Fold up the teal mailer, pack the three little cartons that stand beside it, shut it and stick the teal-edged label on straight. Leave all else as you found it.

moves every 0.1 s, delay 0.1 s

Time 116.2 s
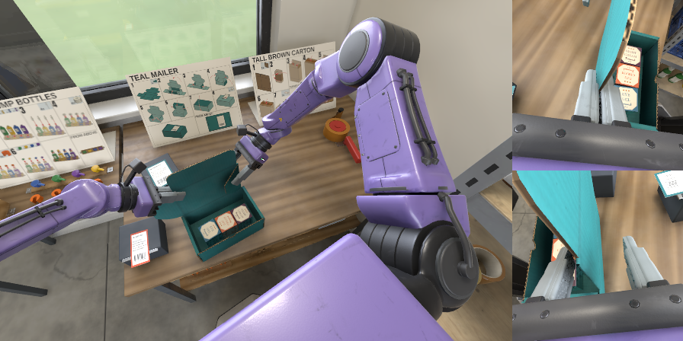C555 R479645351432558454444500583060e547544340 L448638332564564542555500417007e381569239 E468554

hold
hold
R500500500500500500474 L501500500500500500540
R500500500
hold
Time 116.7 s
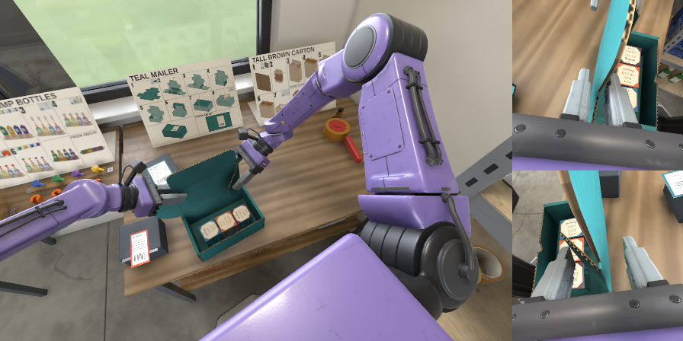C555 R480645348432558455445500583060e549543340 L449638332564564542555500417037e381569239 E468554

hold
hold
hold
L497498499500500500540
L487487492500500499540
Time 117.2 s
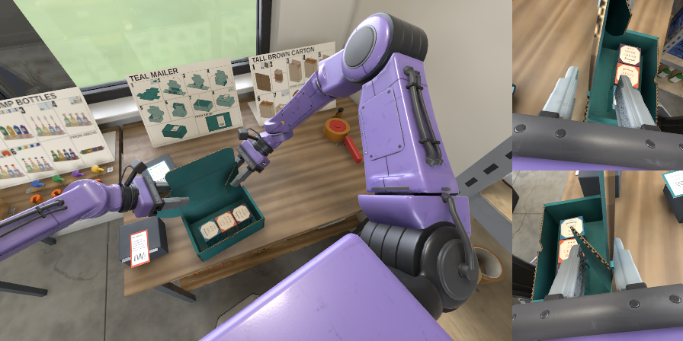C555 R480645348432558455445500583034e549543340 L449638332564564542555500417067e381569239 E468554

L474475484501500499527
L460469479502500498500
L451471479502500497500
L443479482502500497500e488505459
Re497498499 L441487488501500497500e490511467
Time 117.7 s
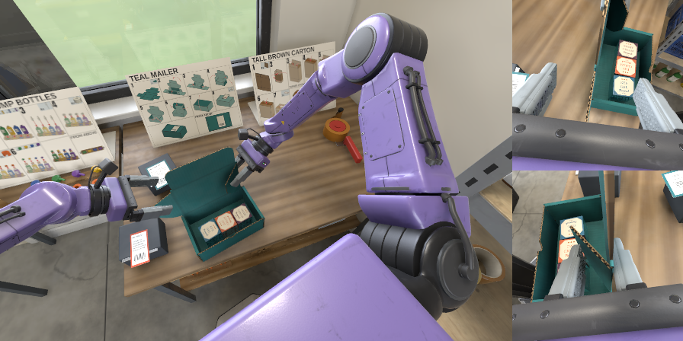C554 R480645348432558455445500583034e549543340 L435628326565562544556500417094e376567225 E468554

L447499502501500497500
L458510518501500497500
L471521536502500497500
L481526545
L490521537502500498500
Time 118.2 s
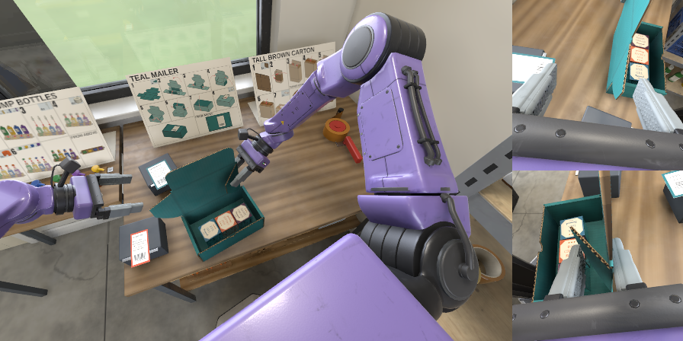C554 R480645348432558455445500583034e548543340 L419631330568558545555500417094e376572225 E468554

L495513522501500499500
hold
hold
hold
hold
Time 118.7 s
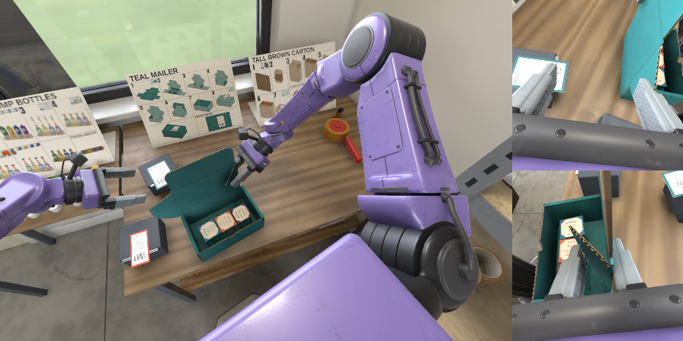C554 R480645348432558455445500583034e548543340 L417635338569557545555500417094e379576233 E468554

R496500499500502500482 L513520504500502500500
R494500498500504500490 L525536507500504500500e510521519
R492500499500504500474 L526537507e510522518
R493500501 L518524505
L507509502
